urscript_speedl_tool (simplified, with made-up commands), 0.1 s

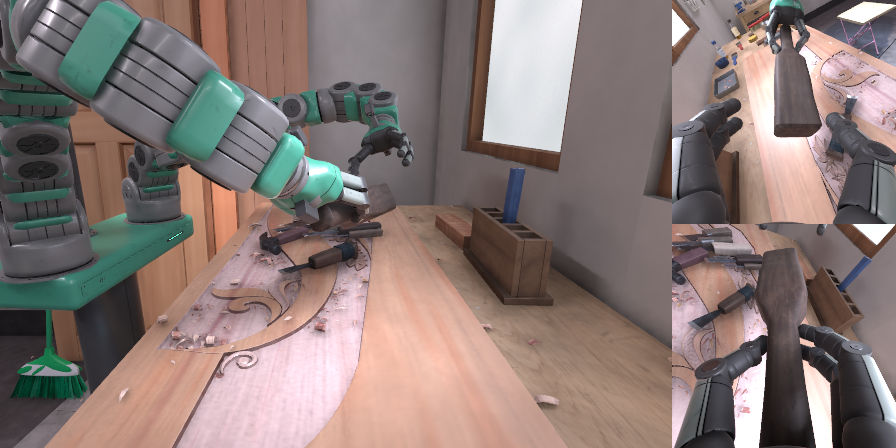R 10 135 553, 44 49 75, 88 -40 -25, 24, tips 0 -22 144, 12 22 146, -12 16 145. L 85 91 784, -15 44 -88, -87 37 33, 95, tips 0 57 146, 12 -55 147, -12 -55 146. Camera 333, 0 26 96, 100 1 0

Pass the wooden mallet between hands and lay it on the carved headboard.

right: speedl(in_tool([-0.002, -0.001, 0.006, 0.01, 0.01, 0.02]), a=5)
right: rq_move(236)
right: set_thumb([0.000, 0.000, 0.000])
right: set_index([0.000, 0.000, 0.000])
right: set_middle([0.000, 0.000, 0.000])
left: speedl(in_tool([0.001, 0.000, 0.001, 0.00, 0.00, 0.00]), a=5)
left: rq_move(63)
left: set_thumb([0.000, 0.000, 0.000])
left: set_index([0.000, 0.000, 0.000])
left: set_middle([0.000, 0.000, 0.000])
